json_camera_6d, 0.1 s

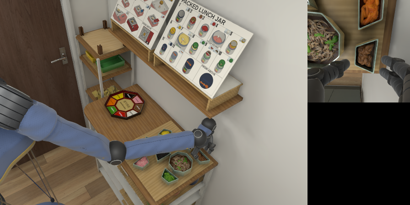R 278 307 1549, -4 72 69, 82 -37 43, 68, tips 0 -30 177, 15 60 178, -15 60 178. Base. Camera 1369, 4 -72 -69
{"arm": {"position": [0.278, 0.307, 1.549], "rotation": [-0.565, -0.585, 0.582, 0.824, -0.371, 0.429], "gripper": 0.068, "thumb": [0.000, -0.030, 0.177], "index": [0.015, 0.060, 0.178], "middle": [-0.015, 0.060, 0.178]}, "base": [0.000, 0.000, 0.000]}

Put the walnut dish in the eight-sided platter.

{"arm": {"position": [0.279, 0.311, 1.554], "rotation": [-0.565, -0.585, 0.582, 0.824, -0.371, 0.428], "gripper": 0.068, "thumb": [0.000, -0.030, 0.177], "index": [0.015, 0.061, 0.178], "middle": [-0.015, 0.060, 0.178]}, "base": [0.000, 0.000, 0.000]}
